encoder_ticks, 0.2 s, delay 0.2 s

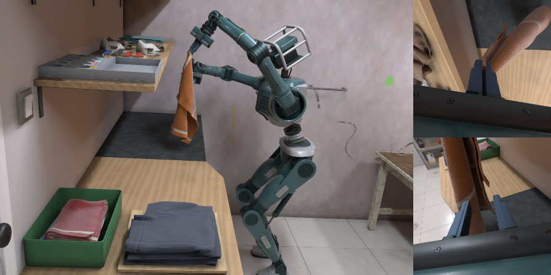R joints 98 42 -85 92 -46 37 -46, 550 -17 1124, 27 90 -33, 96 -24 11, 36. L joints 144 13 -107 59 113 -90 108, 540 86 1308, 56 0 -83, -75 42 -51, 3. Torso joints 326. Base. Camera 566 2082 1516, -6 -95 -31, -100 5 6
3165,2524,1081,3092,1522,2470,1525,36,3685,2191,831,2715,3333,1025,3282,3,326,0,0,2048

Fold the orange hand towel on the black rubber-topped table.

3136,2391,1148,2870,1583,2653,1364,36,3686,2190,831,2715,3333,1025,3284,0,326,0,0,2048
